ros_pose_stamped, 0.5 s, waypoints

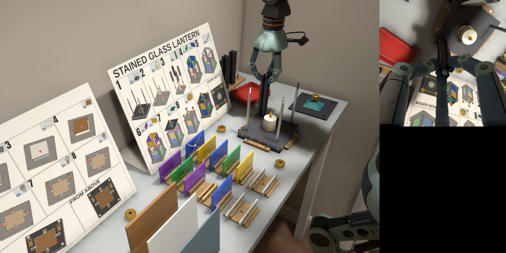R 371 -111 942, 0 4 -100, 20 98 4, 16, tips 0 -13 145, 16 8 145, -16 7 145. Base. Camera 158 774 1396, 39 -71 -58, -89 -46 -3
pose: {position: {x: 0.3710, y: -0.1111, z: 0.9423}, orientation: {x: -0.101, y: -0.995, z: -0.018, w: 0.003}}
gripper: {position: 0.0163}
thumb: {thumb_x: 0.0000, thumb_y: -0.0128, thumb_z: 0.1448}
index: {index_x: 0.0164, index_y: 0.0081, index_z: 0.1451}
middle: {middle_x: -0.0159, middle_y: 0.0071, middle_z: 0.1455}
base: {forward: 0.0000, left: 0.0000, turn_left: 0.000}

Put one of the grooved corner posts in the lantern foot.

pose: {position: {x: 0.3701, y: -0.1109, z: 0.9319}, orientation: {x: -0.101, y: -0.995, z: -0.011, w: 0.004}}
gripper: {position: 0.0175}
thumb: {thumb_x: 0.0000, thumb_y: -0.0148, thumb_z: 0.1448}
index: {index_x: 0.0184, index_y: 0.0092, index_z: 0.1452}
middle: {middle_x: -0.0181, middle_y: 0.0082, middle_z: 0.1456}
base: {forward: 0.0000, left: 0.0001, turn_left: 0.000}
